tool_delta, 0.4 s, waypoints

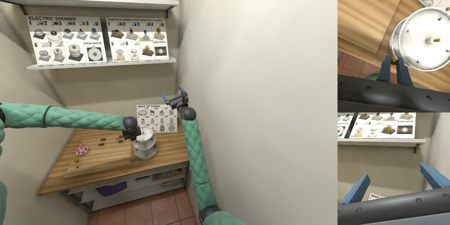R 21 320 665, -41 -24 88, 90 -26 34, 110. L -252 636 541, -14 95 28, 90 1 43, 14. Base. Camera 1715, 0 59 81, 100 0 0

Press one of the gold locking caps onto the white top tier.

R500501500500500500500 L489564490492500522486 B500500500
